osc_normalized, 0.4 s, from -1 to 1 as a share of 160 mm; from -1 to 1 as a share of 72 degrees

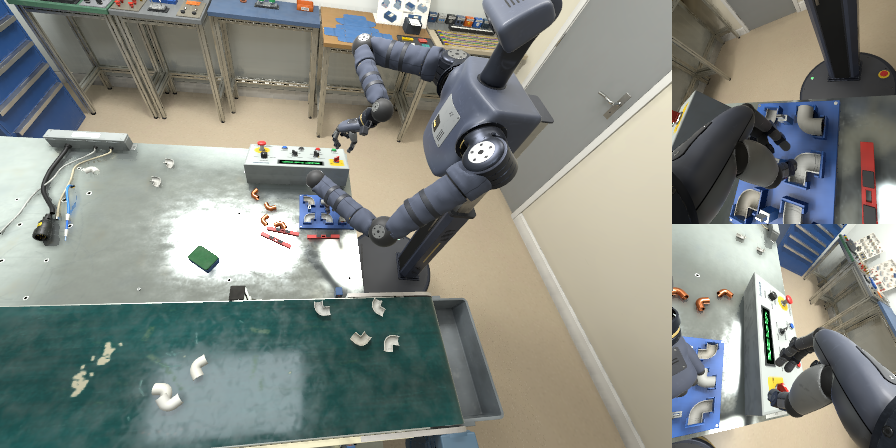R 400 -105 276, -1 1 -100, 91 -42 -1, 31, tips 15 24 125, 24 70 126, 7 70 125, -10 40 66, -21 40 59. L 420 46 65, 6 13 -99, 75 64 13, 4, tips 15 -33 124, 16 -61 125, 6 -43 74, -10 -40 66, -21 -39 59. Base. Camera 506 752 1011, -9 -56 -83, -99 -2 13

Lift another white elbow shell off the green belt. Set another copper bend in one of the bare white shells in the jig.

[0.000, 0.000, 0.000, 0.000, 0.000, 0.000, 0.35, 0.000, 0.000, 0.000, 0.000, 0.000, 0.000, 0.000, 0.000, 0.000, 0.000, 0.000, 0.000, 0.000, 0.000, 0.000, -0.002, -0.001, 0.096, 0.000, 0.000, 0.000, 0.91, 0.000, 0.000, 0.000, 0.000, 0.000, 0.000, 0.000, 0.000, 0.000, 0.000, 0.000, 0.000, 0.000, 0.000, 0.000, 0.000, 0.000, 0.000]
